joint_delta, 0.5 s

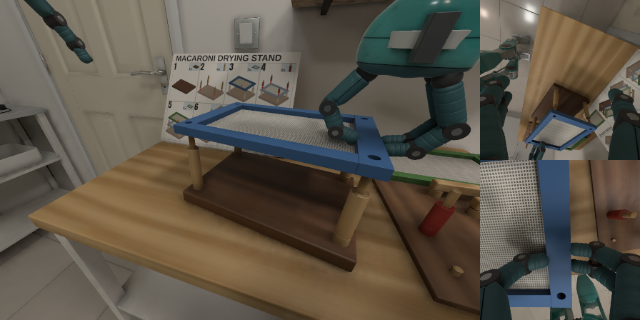R joints 76 51 -54 115 -101 99 8, 423 -128 145, 12 0 -99, -37 -93 -4, 22, tips 0 -21 129, 12 18 131, -12 19 131. L joints 70 79 -38 96 -75 100 43, 456 324 254, 2 -24 -97, 100 10 0, 126, tips 0 75 145, 12 -74 147, -12 -74 147. Torso joints 481. Base. Head 7 29. Camera 198 11 242, 87 10 -48, 12 -99 0

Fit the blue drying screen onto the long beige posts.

R473502489504473474494485t500514490i500489495m500488495 B500500500 E499499
